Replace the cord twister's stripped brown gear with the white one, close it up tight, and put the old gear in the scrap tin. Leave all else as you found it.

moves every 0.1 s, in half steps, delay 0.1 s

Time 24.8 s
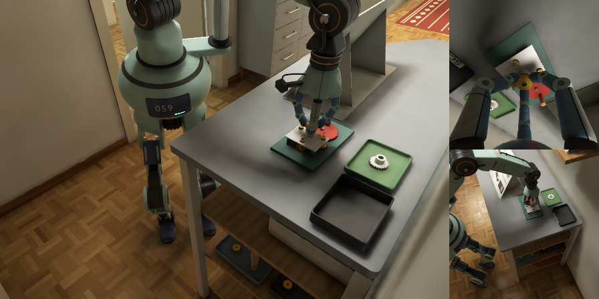C540 R549610400500600499516501599022t500482646i516509646m483510646e491501446

R501500498498380499500
R500498500498388499500
R500498500500430500500i484490491m515490491
R500500500500474500500
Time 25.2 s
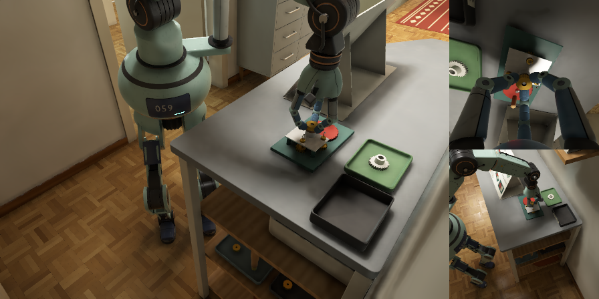C540 R549610400500600499438501578022t500482646i516509646m483510646e491501446

hold
hold
R501498498500502500500t500509496i488492494m512493494
R500498500500510500500t500503499i496497498m504498498
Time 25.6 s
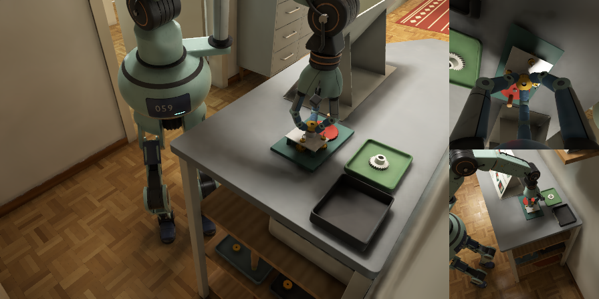C540 R549610400500600499434501575022t500482646i516509646m483510646e491501446

R500500500500552500500t500499500i501500500m499500500
R500500500500596500500t500497500i503502500m497501500
R500500500502614501500t500496500i503503500m496501500
R500500500502620501500
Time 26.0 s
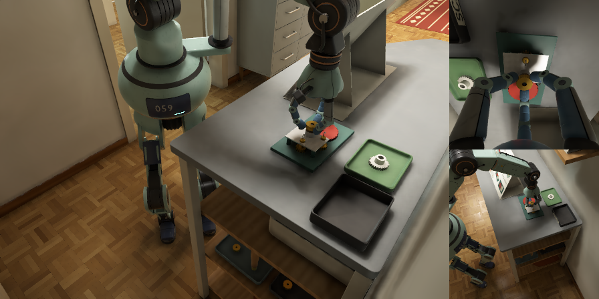C540 R549610400500600499477501597027t500479647i519510647m481512647e491501446

R500500500500618500500m499500500
R500500500500618500500t500499500i501500500
R500500500502620501500t500499500i501500500
R500500500502620501500
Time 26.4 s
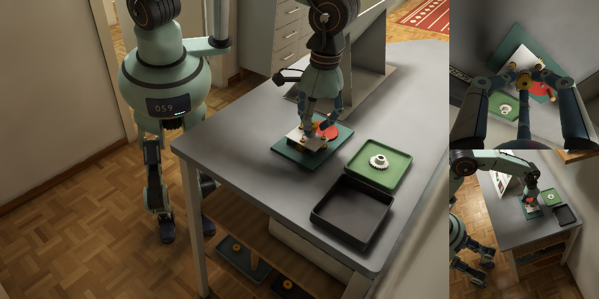C540 R549610400500600499562501578031t500477647i520512647m479512647e491501446

R500500500502618501500t500499500
R500500500502620501500m500501500
R500502500500620500500
R500500500500620500500
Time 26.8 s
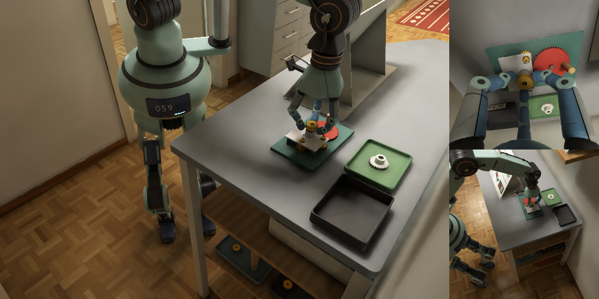C540 R549610400499600500600501500032t500476647i521512647m479512647e491501445

R500500500502618501500
R500500500502618501500
R500500500500620500500
R500500500500620500500
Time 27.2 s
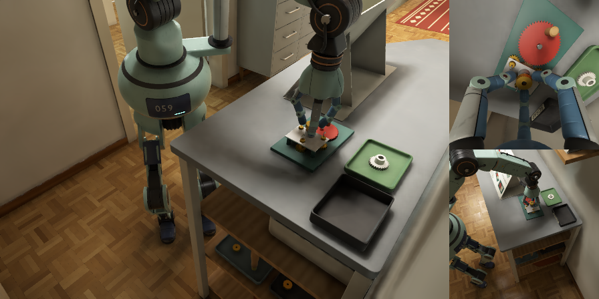C540 R549610400499600501563501422033t500476647i521512647m479513647e491501445

R500500500500622500500
R500500500500622500500
R500500500500620500500
R500500500502620501500
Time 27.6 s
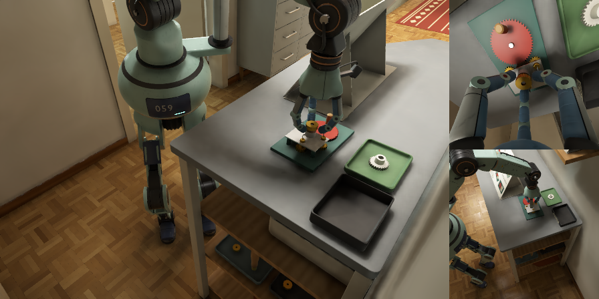C540 R549610400500600500478500403033t500476647i521512647m479513647e491501445

R500500500502620501500
R500500500500620500500
R500500500500620500500
R500500500500620500500
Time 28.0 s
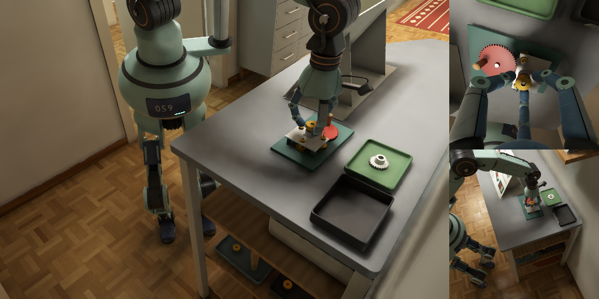C540 R549610400501600500410501457033t500476647i521512647m479513647e491501445

R500500500500618500500
R500500500500610500500
R500500500500570500500
hold
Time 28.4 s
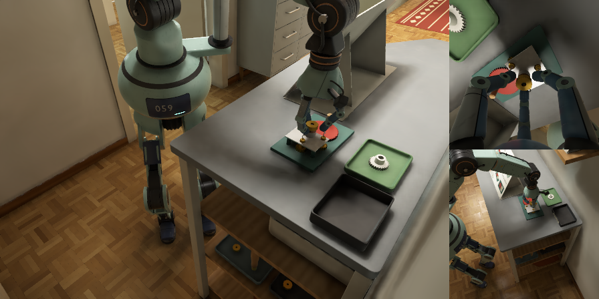C540 R549610400501600499407501537033t500476647i521512647m479513647e491501446

hold
R500500500500500500500
hold
Rt500505500i495497500m504497500
R500500500500498500500
Rt500505500m504497500
